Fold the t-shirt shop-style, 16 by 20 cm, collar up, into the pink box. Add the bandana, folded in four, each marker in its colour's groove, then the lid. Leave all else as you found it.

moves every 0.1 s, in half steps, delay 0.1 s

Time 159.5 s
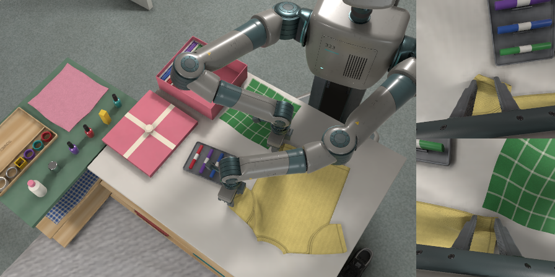C564 R537885426501600500543500590042e463790455 L494885377500600500543500590041e578813394

R500486502 L502484501
R502482501500500502503 L502480501
R502478501 L502478501
R502476501 L502478501
R500478500 L502478501
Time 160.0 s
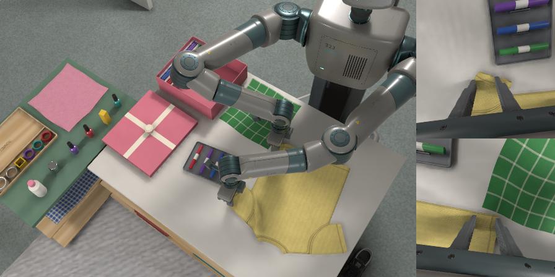C564 R537882426500600500543500590045e463788456 L494882377500600500543500590044e577811394

R500480502 L501478504e497484505
R500482502500496500500 L501482504498494500500
R502486501498488500500 L500484502498488500500
R502488501498478500500e499492504 L502488501500478500500
R502492501500468500500e500494502 L502490501500468502500
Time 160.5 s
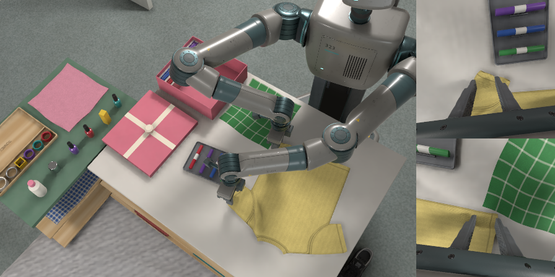C564 R537878426500600500540500592045e463786457 L493878377500600500540500592044e577808394

R502492501500460500500e500496502 L501492504500460502500
R502494501500456500500e499500502 L501492504500456500500
R502494501500454500500 L501492504500454500500
R501494504500454500500 L501492504500454500500
R503494503500454500500 L500494502500454500500
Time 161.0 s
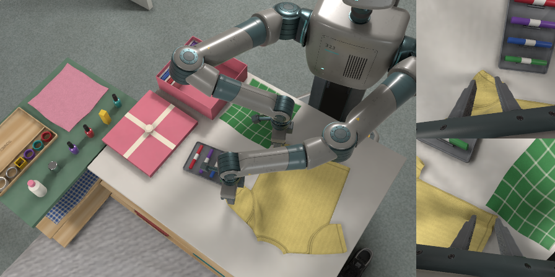C564 R537877426500600500511500599045e462785458 L493877378500600500512500599044e577807394

R502494501500452500500 L500494502500452500500
R502494501500452500500 L500494502500452500500
R503494503500452500500 L501494504500452500500
R505494503500454500500e504496499 L501494504500452500500
R505494503500454502500 L499494504500454500500
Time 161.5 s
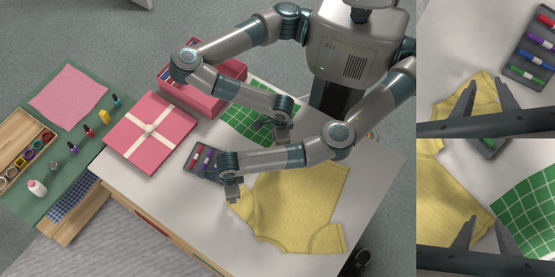C564 R537876426500600500477500597045e462785458 L492876378500600500477500597044e576807395

R505496503500454502500 L499494504500454502500
R503496503500454500500 L499496504500454502500
R503496503500456500500 L499496504500456500500
R503496503500456500500 L499496502500458500500
R505498503500458500500 L499496504500458500500
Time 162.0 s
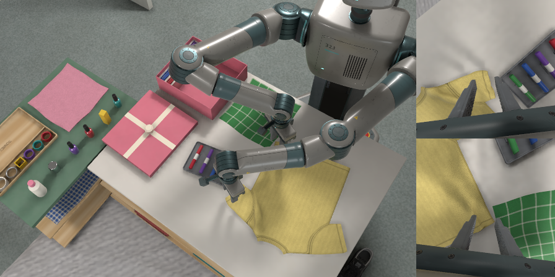C564 R537876427500600500447500585045e462785458 L491876379500600500447500585044e575808397

R505498503500460500500 L501496504498460500500e492496510
R505498503500462500500 L501498504498462500500
R505496503500464500500 L500496502500464500500
R505498503500466500500 L499498504500466500500
R505498503500468500500 L501498504500468500500
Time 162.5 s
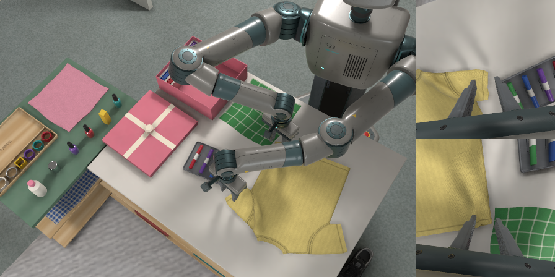C564 R538876427500600500425500566045e462786458 L491875379500600500425500566044e574807398

R505498503500470500500e502498501 L501498504500470500500
R505498503500474500500 L500496502500472502500
R505496503500476500500 L501496504500476502500
R504496501500480500500 L501496504500480500500
hold
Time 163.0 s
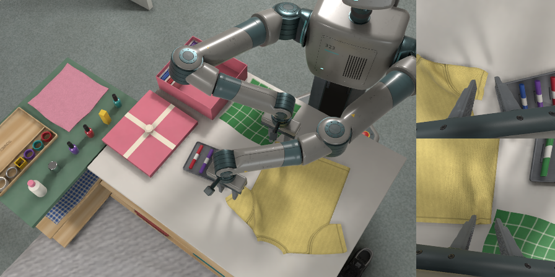C564 R538875428500600500413500550045e462785458 L490875379500600500413500550044e573807398

L502498501500494500500
hold
hold
hold
hold
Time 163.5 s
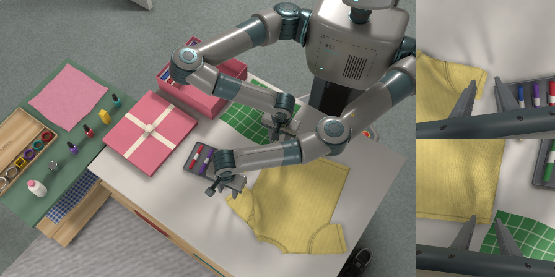C564 R538875428500600500411500546045e462785458 L490875379500600500411500546044e573808399

hold
L505498503
R504498501 L507498503
L509496502e500494500
hold
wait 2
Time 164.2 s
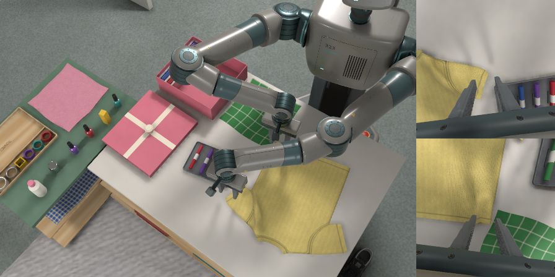C564 R538875428501600500412500547045e463785457 L490875379500600500411500546044e574806398

hold
R501502498498498500497 L504502499500500500497
R499506494498498500491 L506508499500500500492
R498512490 L505514497
R495516489500500502496 L505516497500500500495
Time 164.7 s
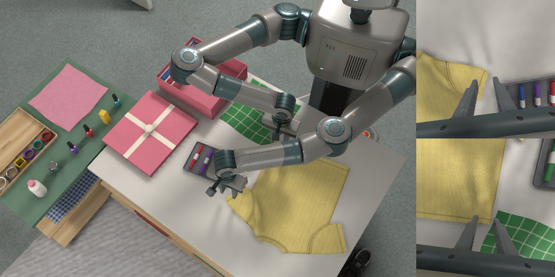C564 R538876427500600500411501546036e462786457 L490876379500600500411500546036e573807398

R497518488 L505518497
R497520488 L505520497
R498522492 L505522497
R499524496 L506522499
R501524498 L504522501
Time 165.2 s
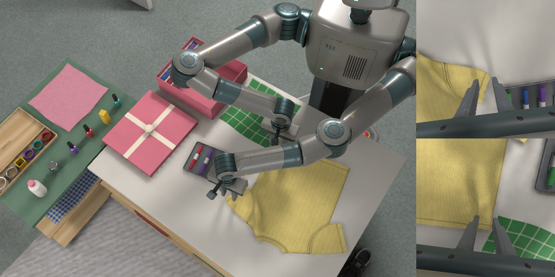C564 R537880425500600500411500546032e463790456 L491881378500600500411500546031e573810398

R502522500 L504520501
R502518501 L504516501
R502514501 L504512501
R502508501 L504508501
R502504501500500500497
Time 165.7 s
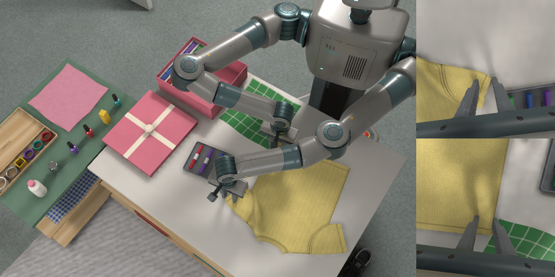C564 R537885424500600500411500546032e463793455 L491885378500600500411500546031e573812398

R502502501500500500496
hold
R500500502500500500503
hold
hold
